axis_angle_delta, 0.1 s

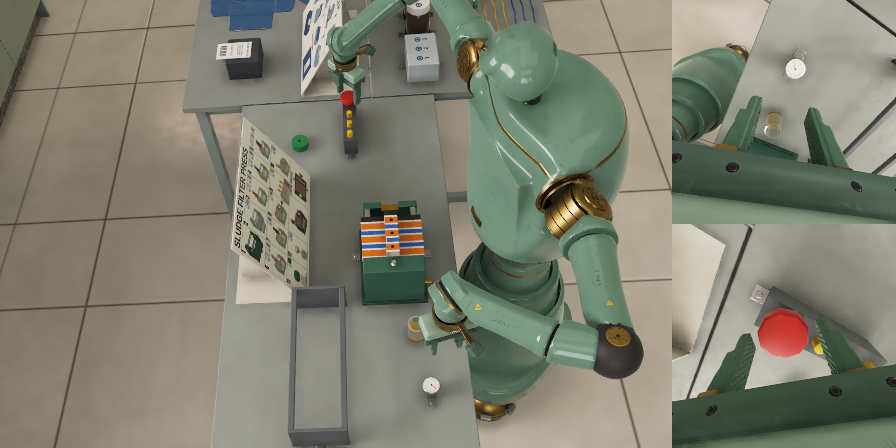R 318 -580 102, -1 -2 -100, -46 89 -1, 64. L 368 339 239, 1 1 -100, 100 -1 1, 46. Base. Camera 668 910 1584, -10 -57 -81, -96 27 -7

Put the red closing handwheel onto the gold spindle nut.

right position: 0.0 0.0 -1.4; rotation: -0.71 -0.69 0.13 0.1
left position: 0.0 0.0 0.0
base: 0.0 0.0 0.0
